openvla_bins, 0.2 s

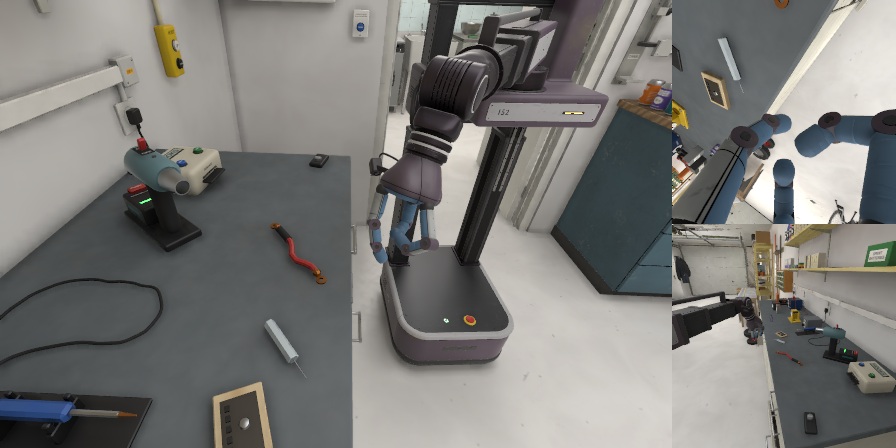R 72 45 480, -34 91 22, 94 31 14, 10, tips 0 0 147, 17 10 108, -16 9 108. Camera 434, 2 -81 -59

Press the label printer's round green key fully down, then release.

101 106 146 126 123 141 18 128 128 128 128 128 128 128 128 128
